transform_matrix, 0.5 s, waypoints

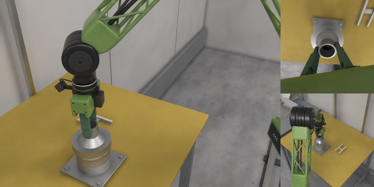R 823 77 144, 0 0 -100, -16 -99 0, 45. Camera 694 715 692, -2 -83 -55, -100 2 1
matrix: 0.987 -0.163 -0.001 0.823 -0.163 -0.987 -0.001 0.077 0.000 0.001 -1.000 0.144; gripper: 0.045

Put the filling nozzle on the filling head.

matrix: 0.966 -0.257 -0.001 0.823 -0.257 -0.966 0.000 0.077 -0.001 0.001 -1.000 0.141; gripper: 0.036
